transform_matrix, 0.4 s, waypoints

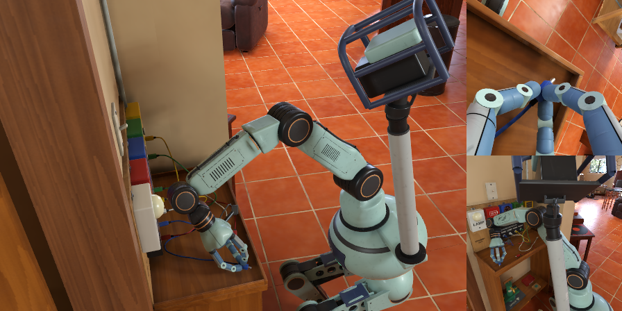R 429 214 36, -51 26 -82, 3 96 29, 7, tips 0 -13 147, 5 3 145, -11 8 147. Base. Camera 589 1074 966, -15 -82 -55, -98 21 -5
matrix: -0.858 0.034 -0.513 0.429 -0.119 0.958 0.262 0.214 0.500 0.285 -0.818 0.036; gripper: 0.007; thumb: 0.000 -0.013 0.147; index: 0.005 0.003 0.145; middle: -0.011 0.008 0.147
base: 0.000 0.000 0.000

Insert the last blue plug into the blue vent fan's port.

matrix: -0.858 0.034 -0.513 0.427 -0.119 0.958 0.261 0.214 0.500 0.285 -0.817 0.049; gripper: 0.000; thumb: 0.000 -0.004 0.142; index: 0.002 0.001 0.143; middle: 0.000 -0.003 0.139
